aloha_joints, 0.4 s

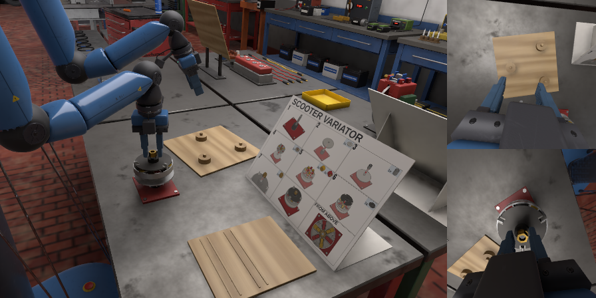R joints -40 4 98 0 -102 139, 370 30 126, 0 0 -100, -99 15 0, 30. L joints 5 7 111 0 -98 0, 536 260 233, 34 4 -94, 10 -100 0, 60. Torso joints 815. Base. Camera 355 -810 599, 23 84 -49, 97 -24 4
[0.096, 0.130, 1.937, -0.003, -1.714, -0.002, 0.64, -0.706, 0.068, 1.710, -0.004, -1.779, 2.430, 0.32, 0.815, 0.000, 0.000, 0.000]

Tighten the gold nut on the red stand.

[0.096, 0.130, 1.936, -0.003, -1.714, -0.002, 0.64, -0.705, 0.066, 1.710, -0.003, -1.775, 1.579, 0.32, 0.815, 0.000, 0.000, 0.000]
